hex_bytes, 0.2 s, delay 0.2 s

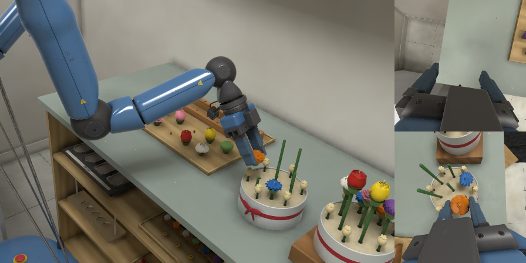R 193 588 876, 46 82 -33, -58 0 -81, 40. L -376 545 1374, 27 91 31, 69 4 -73, 94. Base. Camera 739, 4 52 86, 100 -8 0

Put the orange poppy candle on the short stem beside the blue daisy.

7FF81A83F7FE7F47FFAE3800800800800800800000800800800
